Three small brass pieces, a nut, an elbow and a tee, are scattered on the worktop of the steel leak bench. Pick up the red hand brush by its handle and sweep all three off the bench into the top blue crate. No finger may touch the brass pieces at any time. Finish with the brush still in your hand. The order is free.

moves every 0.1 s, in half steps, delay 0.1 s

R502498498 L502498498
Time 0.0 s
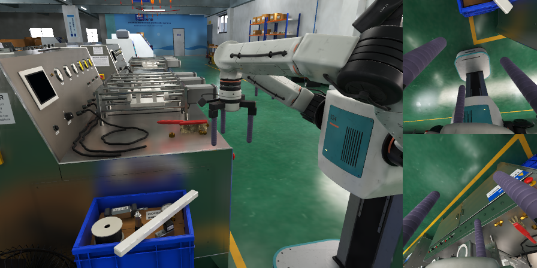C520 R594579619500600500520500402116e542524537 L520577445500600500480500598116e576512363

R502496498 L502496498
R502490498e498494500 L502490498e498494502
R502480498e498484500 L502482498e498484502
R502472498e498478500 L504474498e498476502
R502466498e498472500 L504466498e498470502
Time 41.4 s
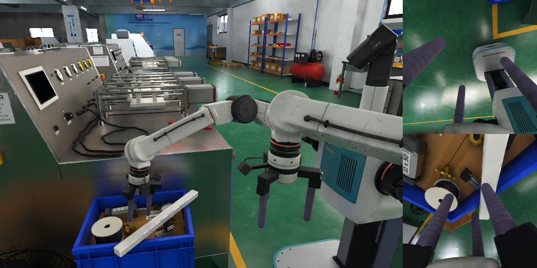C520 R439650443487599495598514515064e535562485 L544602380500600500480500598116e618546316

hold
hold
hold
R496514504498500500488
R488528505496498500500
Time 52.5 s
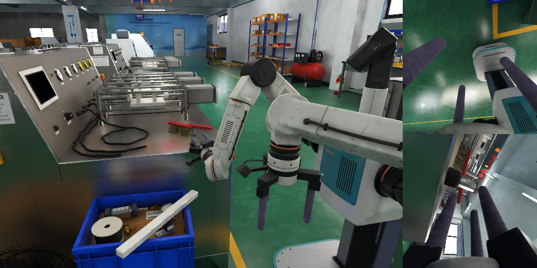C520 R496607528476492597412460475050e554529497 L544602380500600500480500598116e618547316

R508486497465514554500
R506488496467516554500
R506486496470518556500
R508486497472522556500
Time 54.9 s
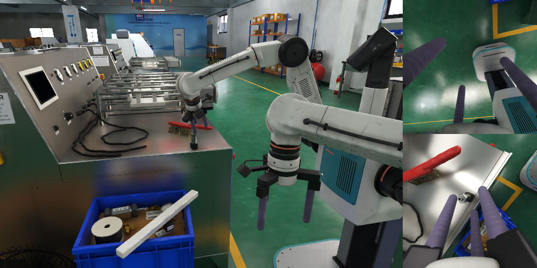C520 R495595530513588545598494482050e581509498 L544602380500600500480500598116e618547316

R489502513478554529500
R491504511476556525500
R491506509477558521500
R490504507477560519500
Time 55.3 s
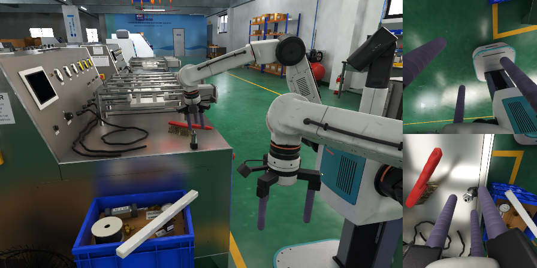C520 R492596533510597524581506442050e580509504 L544602381500600500480500598116e618547316

R490504507477558519500
R489504509477556519500
R491504509479548517500
R494502508485538513500
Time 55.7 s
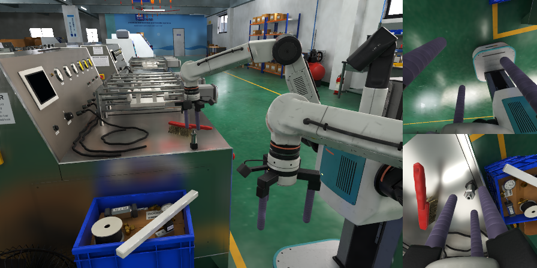C520 R489597534503600504549502413050e581509510 L544602381500600500480500598116e618547316

R498500504492522505500
hold
hold
hold
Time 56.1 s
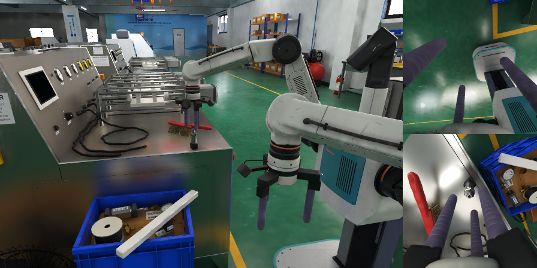C520 R489597535501600500541500409050e581508511 L544602381500600500480500598116e618547316

R502498500
hold
R500498498
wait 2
R502500500500500502500
hold
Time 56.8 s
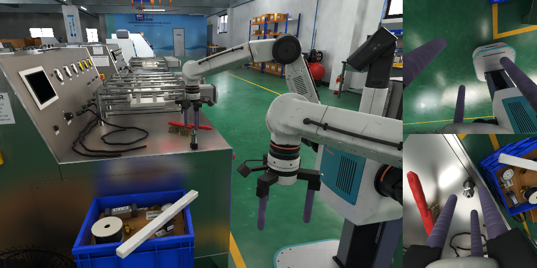C520 R489597535500600500541500409050e581508511 L544602381500600500480500598116e618547316

R502498500
R502502500
R502514500
R502528502
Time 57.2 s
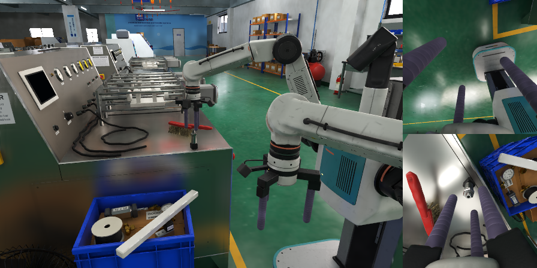C520 R489598534500600500541500409050e581508510 L544602381500600500480500598116e618547316

R504538502
R504540502
R502536502
R502532500
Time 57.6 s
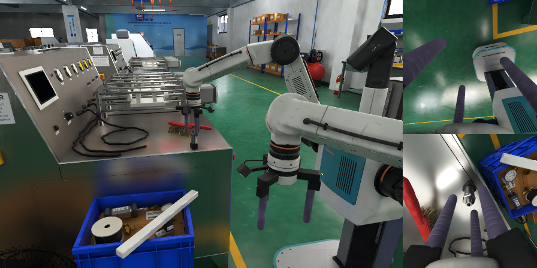C520 R489607535500600500541500409050e578510511 L544602381500600500480500598116e618547316

R502524500
R502516500500500500470
hold
hold
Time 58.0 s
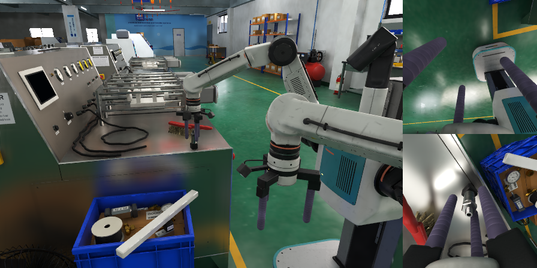C520 R489612535500600500541500409050e577510511 L544602381500600500480500598116e618547316

hold
hold
hold
R502486500500500500494
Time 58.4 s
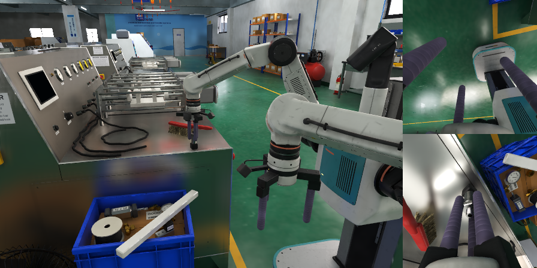C520 R489612535500600500541500409024e577510511 L544602381500600500480500598116e618547316

R500468500500498500500
R495456490500490500500
R488456475500476500500
R479464459500460500500
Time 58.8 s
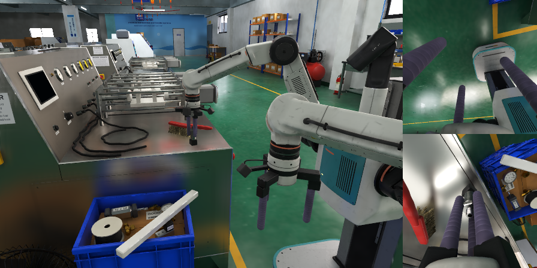C520 R487604532500600500549500413024e579509512 L544602381500600500480500598116e618547316

R471478444500446500500
R466488436500438500500e476514501
R464490434500436502500e472516500
R464490432498436502500e470516504
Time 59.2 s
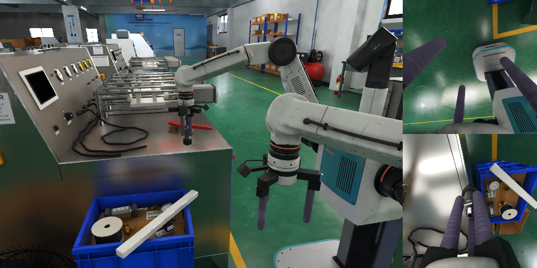C520 R480601519500600500582500443024e575512512 L544602381500600500480500598116e618547316

R466490434498436500500
R466496436500436500500
R464504436500436502500
R462514437498436502500
